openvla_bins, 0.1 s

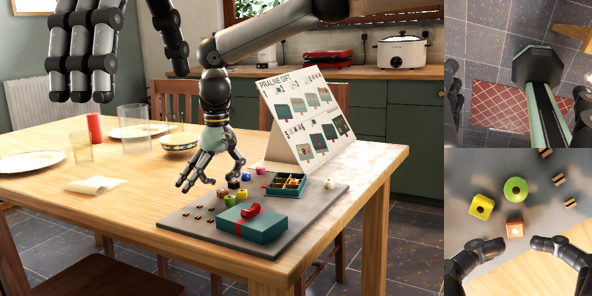R -3 84 1055, 6 96 27, -90 16 -40, 25, tips 0 -22 129, 23 102 130, 0 21 131, -23 102 130. L -78 -72 398, 7 96 28, 44 -28 85, 126, tips 0 76 145, 23 -74 147, 0 -74 147, -23 -74 147. Base. Camera 424, -7 -96 -28

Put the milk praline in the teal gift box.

129 131 129 128 127 127 51 128 128 128 128 128 128 128 128 128 128 128 128 128 128 128 128 128 128 255 128 128 128 128 128 128 128 128 128 128 128 128 128 128 128
